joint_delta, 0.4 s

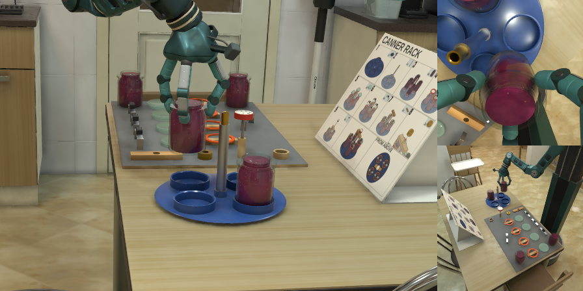R joints 76 21 87 39 -95 111, 249 -402 175, 0 0 -100, -100 -1 0, 60, tips 0 -38 152, 33 19 152, -34 20 152. Torso joints 783. Base. Camera -175 -1592 509, 36 88 -30, 93 -36 5

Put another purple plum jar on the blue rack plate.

R510575310500594428485t500524491i465485484m535482483 B500500500
